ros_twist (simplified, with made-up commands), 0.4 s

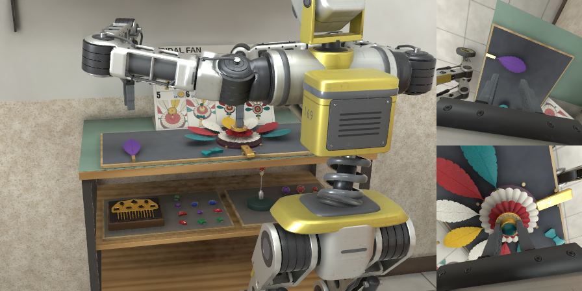R 461 93 79, 0 0 -100, -99 17 0, 27. L 424 432 163, 1 0 -100, 99 10 1, 40. Base. Camera -1064 510 561, 92 -21 -34, -22 -98 1

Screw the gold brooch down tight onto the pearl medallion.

right_twist: {linear: {x: 0.000, y: 0.000, z: 0.000}, angular: {x: 0.00, y: 0.00, z: 0.01}}
right_gripper: {position: 0.046}
left_twist: {linear: {x: 0.000, y: 0.000, z: 0.000}, angular: {x: 0.00, y: 0.00, z: 0.00}}
left_gripper: {position: 0.040}
cmd_vel: {linear: {x: 0.000, y: 0.000}, angular: {z: 0.000}}
